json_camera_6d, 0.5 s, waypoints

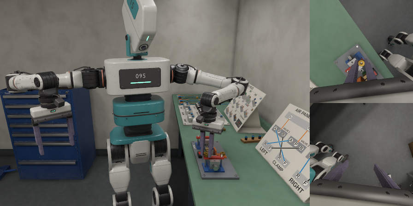R -378 169 820, 1 96 29, -77 19 -60, 100. L 237 233 976, 1 96 29, -87 -13 48, 23. Base. Camera 602, -2 -96 -29
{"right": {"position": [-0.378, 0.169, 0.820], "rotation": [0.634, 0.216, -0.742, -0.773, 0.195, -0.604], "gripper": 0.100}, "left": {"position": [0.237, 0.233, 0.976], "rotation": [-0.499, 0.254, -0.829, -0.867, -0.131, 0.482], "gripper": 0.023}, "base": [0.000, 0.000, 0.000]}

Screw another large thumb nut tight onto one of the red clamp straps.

{"right": {"position": [-0.378, 0.169, 0.819], "rotation": [0.634, 0.217, -0.742, -0.773, 0.195, -0.604], "gripper": 0.100}, "left": {"position": [0.236, 0.235, 0.976], "rotation": [-0.508, 0.253, -0.824, -0.861, -0.133, 0.490], "gripper": 0.038}, "base": [0.000, 0.000, 0.000]}
